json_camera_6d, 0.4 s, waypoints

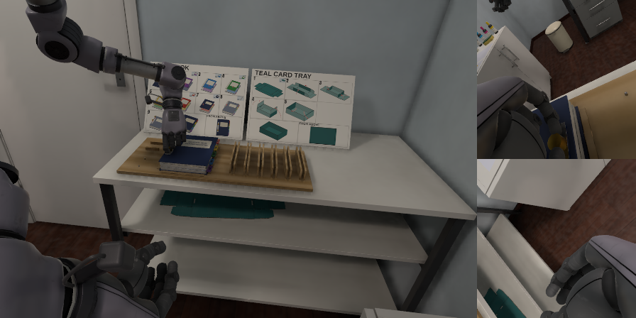R -103 138 379, 14 -26 96, 29 94 21, 16, tips 15 31 124, 22 62 125, 5 62 125, -12 63 122, -31 63 109. L -228 -27 935, -4 87 48, -18 -48 86, 5, tips 15 -31 108, 22 -58 109, 5 -45 62, -12 -43 56, -28 -40 51. Base. Camera 491, 5 -88 -48
{"right": {"position": [-0.103, 0.138, 0.379], "rotation": [0.948, -0.243, -0.204, 0.285, 0.936, 0.208], "gripper": 0.016, "thumb": [0.015, 0.031, 0.124], "index": [0.022, 0.062, 0.125], "middle": [0.005, 0.062, 0.125], "ring": [-0.012, 0.063, 0.122], "little": [-0.031, 0.063, 0.109]}, "left": {"position": [-0.228, -0.027, 0.935], "rotation": [-0.983, 0.049, -0.175, -0.176, -0.484, 0.857], "gripper": 0.005, "thumb": [0.015, -0.031, 0.108], "index": [0.022, -0.058, 0.109], "middle": [0.005, -0.045, 0.062], "ring": [-0.012, -0.043, 0.056], "little": [-0.028, -0.040, 0.051]}, "base": [0.000, 0.000, 0.000]}

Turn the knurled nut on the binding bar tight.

{"right": {"position": [-0.103, 0.138, 0.378], "rotation": [0.948, -0.244, -0.203, 0.285, 0.935, 0.209], "gripper": 0.016, "thumb": [0.016, 0.031, 0.124], "index": [0.022, 0.063, 0.125], "middle": [0.005, 0.062, 0.126], "ring": [-0.012, 0.063, 0.122], "little": [-0.031, 0.063, 0.109]}, "left": {"position": [-0.230, -0.025, 0.933], "rotation": [-0.754, -0.348, 0.557, 0.655, -0.336, 0.677], "gripper": 0.000, "thumb": [0.017, -0.043, 0.103], "index": [0.021, -0.049, 0.104], "middle": [0.005, -0.045, 0.063], "ring": [-0.012, -0.042, 0.056], "little": [-0.027, -0.040, 0.051]}, "base": [0.000, 0.000, 0.000]}
